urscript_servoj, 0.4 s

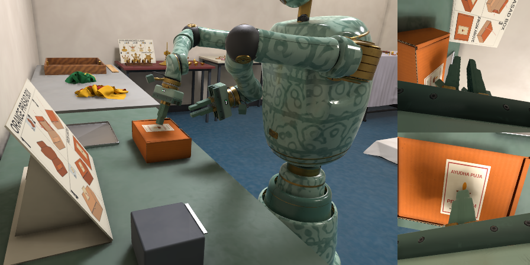R joints 109 36 -112 107 93 -68 -111, 548 -125 92, 32 15 -93, 45 -89 1, 0. L joints 111 -6 -123 124 93 -152 113, 465 3 162, 96 7 -28, 28 2 96, 13. Torso joints 251. Base. Camera 747 902 428, -30 -89 -34, -95 30 4
servoj([1.9103, 0.6325, -1.9474, 1.8732, 1.6195, -1.1861, -1.9400]) # right
rq_move(255) # right
servoj([1.9374, -0.0994, -2.1504, 2.1680, 1.6296, -2.6590, 1.9737]) # left
rq_move(225) # left
set_torso([0.251])
set_base([0.000, 0.000, 0.0000])

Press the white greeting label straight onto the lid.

servoj([1.9096, 0.6640, -1.9635, 1.9735, 1.5639, -1.2002, -1.8536]) # right
rq_move(254) # right
servoj([1.9357, -0.0988, -2.1507, 2.1672, 1.6277, -2.6584, 1.9725]) # left
set_base([0.000, 0.000, -0.0001])
